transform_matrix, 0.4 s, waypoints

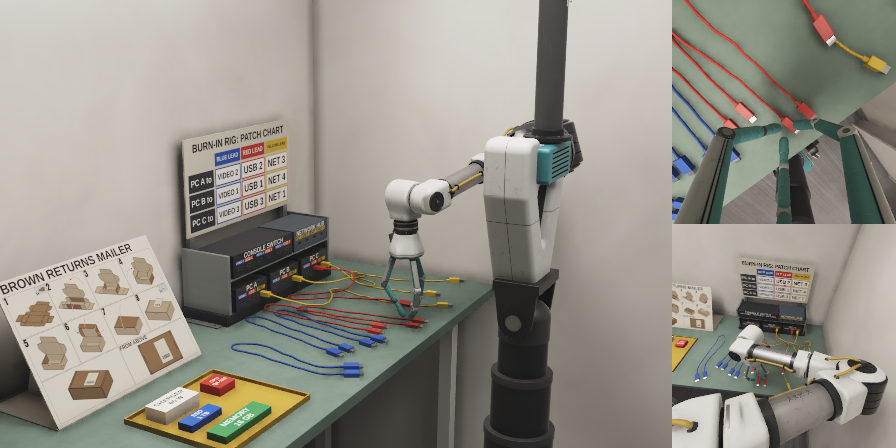R 373 -245 40, -5 -1 -100, -94 -35 4, 20, tips 0 -11 200, 19 12 200, -13 7 200. Base. Camera -510 1583 781, 50 -83 -25, -86 -51 0
matrix: 0.348 -0.936 -0.046 0.373 -0.937 -0.348 -0.006 -0.245 -0.010 0.045 -0.999 0.040; gripper: 0.020; thumb: 0.000 -0.011 0.200; index: 0.019 0.012 0.200; middle: -0.013 0.007 0.200
base: 0.000 0.000 0.000

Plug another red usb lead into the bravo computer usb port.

matrix: 0.349 -0.936 -0.042 0.377 -0.937 -0.349 -0.006 -0.248 -0.009 0.042 -0.999 0.013; thumb: 0.000 -0.012 0.200; middle: -0.013 0.008 0.200
